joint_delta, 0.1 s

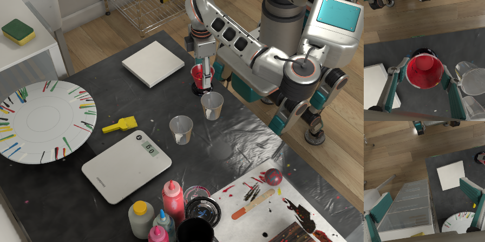R joints 155 39 -99 105 -93 125 -156, 473 -199 351, 0 0 -100, 0 100 0, 144. L joints 99 32 -78 117 129 -124 107, 505 132 64, 0 0 -100, 34 94 0, 68. Torso joints 157. Camera 1176 1053 1235, -34 -53 -78, -81 58 -5

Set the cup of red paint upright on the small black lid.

L497498500498496501499498
